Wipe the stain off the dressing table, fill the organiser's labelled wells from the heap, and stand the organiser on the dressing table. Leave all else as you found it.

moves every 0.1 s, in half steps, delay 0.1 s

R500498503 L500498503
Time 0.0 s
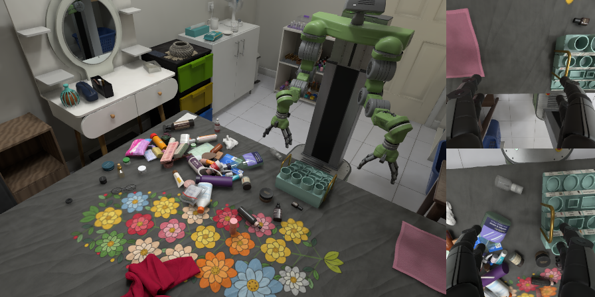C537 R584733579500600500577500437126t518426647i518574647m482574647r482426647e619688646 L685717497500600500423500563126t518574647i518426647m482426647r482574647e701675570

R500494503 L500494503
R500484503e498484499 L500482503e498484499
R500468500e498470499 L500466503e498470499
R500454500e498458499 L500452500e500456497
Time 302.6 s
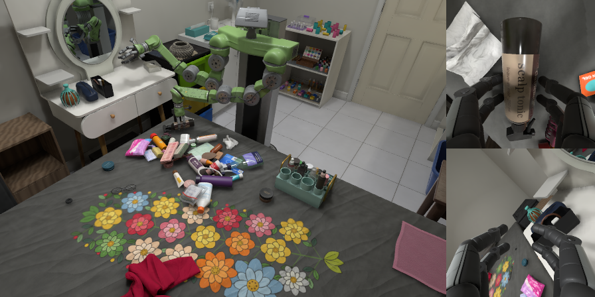C537 R349671699428517433463572558040t518472647i518528646m482528647r482472647e454704723 L435779675500600500539500408057t518536647i518463647m482464646r482536647e511710661

Lt500495500i500505500m500505500r500495500
Lt501500500i500501500m500499500r500499500
Lt500487497i500519495m500518496r500482496
Lt500475491i500537486m500536487r500464487
Lt500465485i500549476m500548477r500453477
Lt500466486i500547477
L502488501
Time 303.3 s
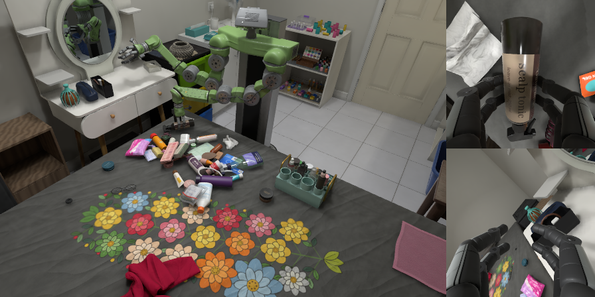C537 R348671699428517433463572558040t518472647i518528646m482528647r482472647e454704723 L435779675500600500539500408046t519530646i518468646m482468646r482531646e511710661

L502470501r500455478
L501444498i500548477
L504416493498498499500
L508410475494492501500
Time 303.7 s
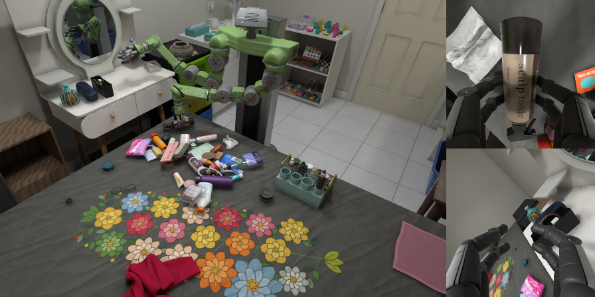C537 R348671699428517433463572558040t518472647i518528646m482528647r482472647e454704723 L435771675500600500539500408046t519530646i518468646m482468646r482530646e511706661

L514424449490482502500
L520444423486474501500
L524452406482466503500e519496474
L529460397479464503500e520504470
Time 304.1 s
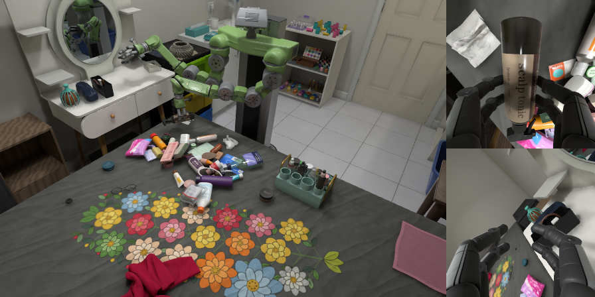C537 R349671699428517433463572558040t518472647i518528646m482528647r482472647e454704723 L437758666499600494549495413046t519530646i518468646m482468646r482530646e514702658

L533466395479464503500
L536468395479464503500
L541474394479462501500
L544476394479462501500
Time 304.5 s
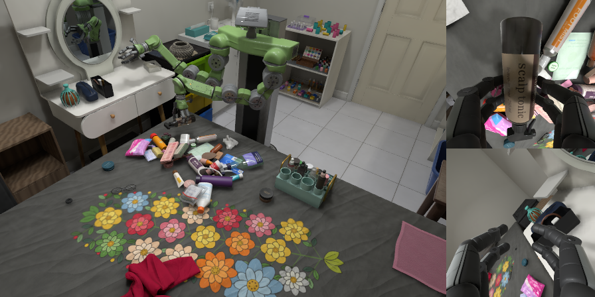C537 R349671699428517433463572558040t518472647i518528646m482528647r482472647e454704723 L444751641500598478572485432046t519530646i518468646m482468646r482530646e521703650

L547476396477464499500
L552478397476464501500
L555480400476464501500
L559480401477464499500
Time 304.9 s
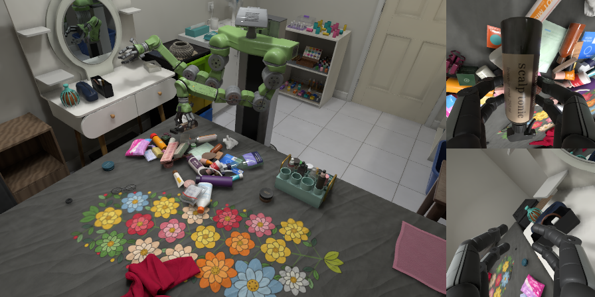C537 R348671699428517433463572558040t518472647i518528646m482528647r482472647e454704723 L454747619507593464587477456046t519530646i518468646m482468646r482530646e526704645

L561480405477466499500
L564482408477466499500
L568482409477466499500e522510477
L570482413478466498500e519512477
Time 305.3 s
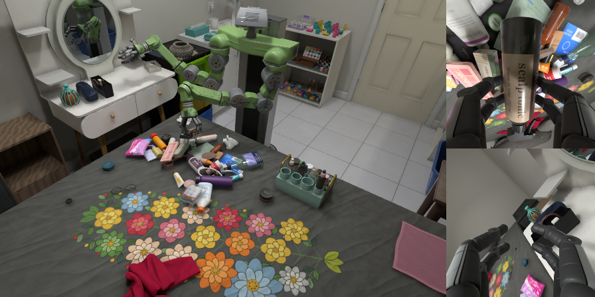C537 R348671699428517433463572558040t518472647i518528646m482528647r482472647e454704723 L465743601516587454594472480046t519530646i518468646m482468646r482530646e530705641

L569482417478468498500
L571482421478470498500
L573482425480470496500
L576484428478470495500
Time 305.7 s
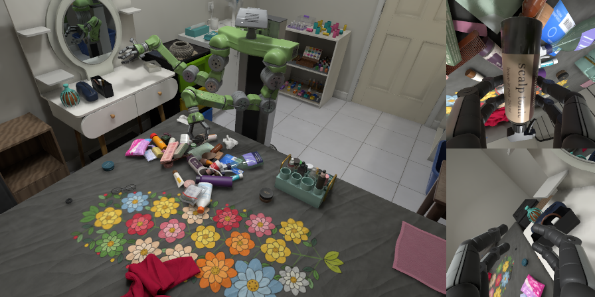C537 R348671699428517433463572558040t518472647i518528646m482528647r482472647e454704723 L479740583528580446595470506046t519530646i518468646m482468646r482530646e535707636

L577484429478470495500
L563488446483476496500
L533492473
hold
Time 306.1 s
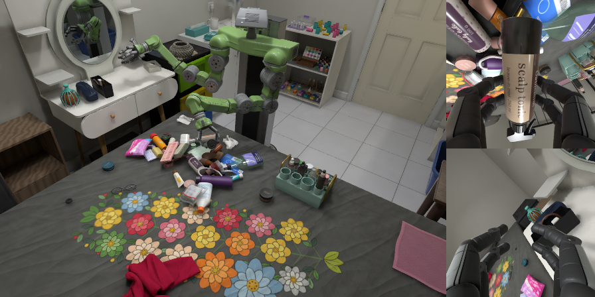C537 R349671699428517433463572558040t518472647i518528646m482528647r482472647e454704723 L494737568542571443591470530046t519530646i518468646m482468646r482530646e539709632

hold
hold
hold
L539492472491488498500
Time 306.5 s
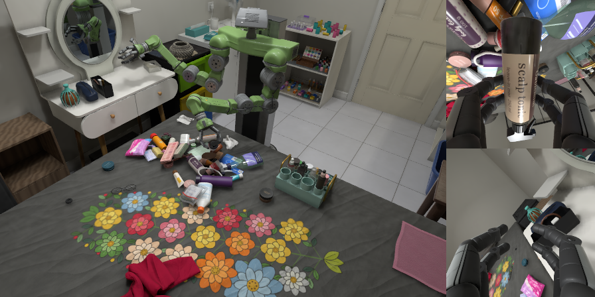C537 R348671699428517433463572558040t518472647i518528646m482528647r482472647e454704723 L495737567543570443590470531046t519530646i518468646m482468646r482530646e539709632

L575486445481476495500
L593484432477470494500
L593482435477468494500
L598482439476470491500
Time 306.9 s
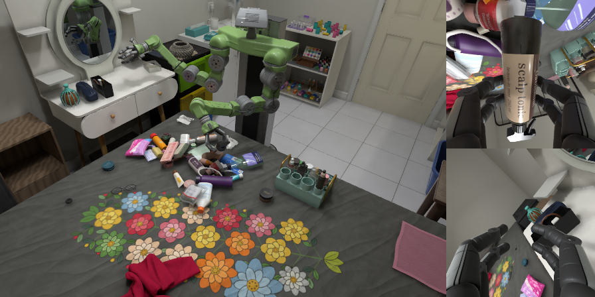C537 R349670699428517433463572558040t518472647i518528646m482528647r482472647e454704723 L510734556554561443583472549046t519530646i518468646m482468646r482530646e543711628

L600482443478470489500
L600484445478470489500
L602482447478472489500
L603484451479472488500
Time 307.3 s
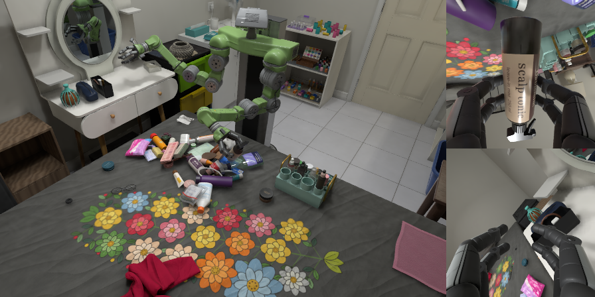C537 R349671699428517433463572558040t518472647i518528646m482528647r482472647e454704723 L528731546568550447570476567046t519530646i518468646m482468646r482530646e546713624

L608484455477472486500
L608484458477474486500
L610484459479474485500
L612486463480474486500
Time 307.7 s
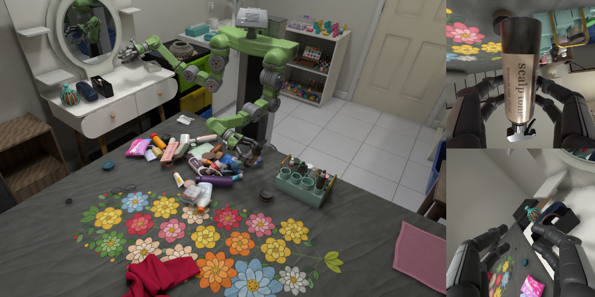C537 R349671699428517433463572558040t518472647i518528646m482528647r482472647e454704723 L550728536582536455553482583046t519530646i518468646m482468646r482530646e551716619

L611488467482476485500
L612488469482476485500
L612490471483478483500
L615492474483478483500
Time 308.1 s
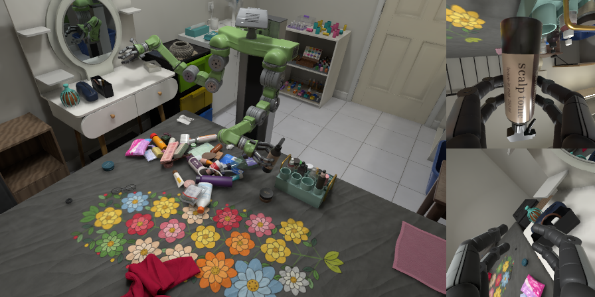C537 R349671699428517433463572558040t518472647i518528646m482528647r482472647e454704723 L573725528592522468535489593046t519530646i518468646m482468646r482530646e557718613

L616494477486480483500
L614494478487482484500
L615500481489484485500
L611506483489486488500
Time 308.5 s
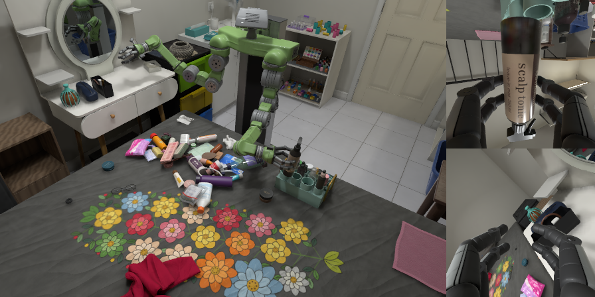C537 R349671699428517433463572558040t518472647i518528646m482528647r482472647e454704723 L597724523598508481520496598046t519530646i518468646m482468646r482530646e564720607

L600512487492490491500
L566520493
L531528497497498497500
L508520499498500499500
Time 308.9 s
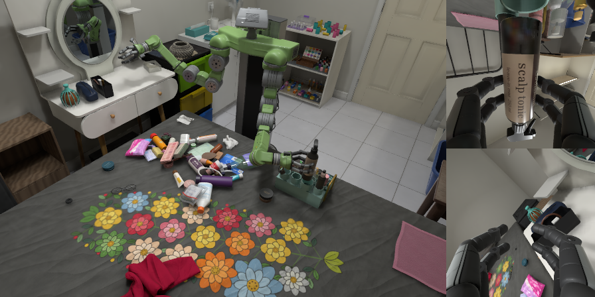C537 R349670699428517433463572559040t518472647i518528646m482528647r482472647e454704723 L616726520599500488512500599046t519530646i518468646m482468646r482530646e570721603

hold
hold
hold
hold
L503504503
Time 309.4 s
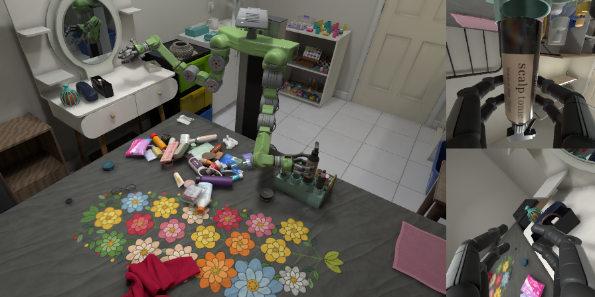C537 R349670699428517433463572559040t518472647i518528646m482528647r482472647e454704723 L617729520599499488512501599046t519530646i518468646m482468646r482530646e570722603

L505508504
L505510504502498501500
L505510504
L503516503
